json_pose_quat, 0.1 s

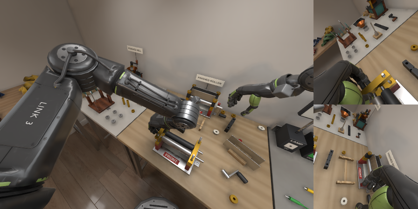R 455 -307 234, 0 0 -100, 87 50 0, 39, tips 15 20 125, 21 74 125, 4 74 125, -13 75 122, -28 77 109. L 399 1 133, 4 -5 -100, -63 -78 2, 13, tips 15 -32 124, 21 -61 125, 5 -60 125, -13 -57 122, -28 -57 109. Base. Camera 106 3 551, 74 6 -67, 8 -100 0
{"right": {"position": [0.455, -0.307, 0.234], "rotation": [0.000, 0.500, 0.866, 0.003], "gripper": 0.039, "thumb": [0.015, 0.020, 0.125], "index": [0.021, 0.074, 0.125], "middle": [0.004, 0.074, 0.125], "ring": [-0.013, 0.075, 0.122], "little": [-0.028, 0.077, 0.109]}, "left": {"position": [0.399, 0.001, 0.133], "rotation": [0.018, 0.943, -0.332, 0.027], "gripper": 0.013, "thumb": [0.015, -0.032, 0.124], "index": [0.021, -0.061, 0.125], "middle": [0.005, -0.060, 0.125], "ring": [-0.013, -0.057, 0.122], "little": [-0.028, -0.057, 0.109]}, "base": [0.000, 0.000, 0.000]}

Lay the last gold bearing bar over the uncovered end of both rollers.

{"right": {"ring": [-0.013, 0.074, 0.122], "little": [-0.028, 0.077, 0.110]}, "left": {"position": [0.400, 0.001, 0.130], "rotation": [0.014, 0.943, -0.332, 0.025], "gripper": 0.000, "thumb": [0.015, -0.049, 0.118], "index": [0.020, -0.051, 0.121], "middle": [0.004, -0.056, 0.124], "ring": [-0.012, -0.054, 0.121], "little": [-0.028, -0.058, 0.109]}}
